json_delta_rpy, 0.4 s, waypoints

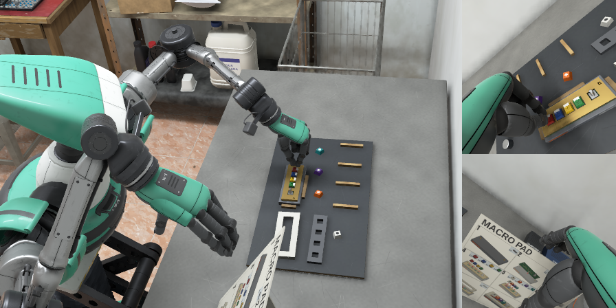R 470 -279 386, 0 0 -100, 100 0 0, 96, tips 15 -12 123, 21 106 124, 4 106 125, -13 107 122, -28 104 102. L 525 268 58, 0 0 -100, -100 -3 0, 0, tips 14 -43 125, 17 -54 126, 7 -44 66, -10 -41 59, -22 -41 54. Base. Camera 743 -859 1077, -25 72 -65, 97 24 -10

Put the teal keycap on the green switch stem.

{"right": {"position": {"x": -1.7, "y": -0.3, "z": 0.9}, "rotation": {"roll": 0.0, "pitch": -0.1, "yaw": 0.0}}, "left": {"position": {"x": -1.2, "y": 0.6, "z": 4.5}, "rotation": {"roll": 0.1, "pitch": -0.1, "yaw": -0.3}, "thumb": {"thumb_x": 1.0, "thumb_y": -6.4, "thumb_z": -1.9}, "index": {"index_x": 0.4, "index_y": 5.8, "index_z": -1.9}, "middle": {"middle_x": 0.0, "middle_y": 0.0, "middle_z": 0.4}, "ring": {"ring_x": -0.2, "ring_y": -0.3, "ring_z": -0.2}, "little": {"little_x": 0.8, "little_y": 0.9, "little_z": 0.7}}, "base": {"forward": -0.1, "left": 0.0, "turn_left": 0.0}}
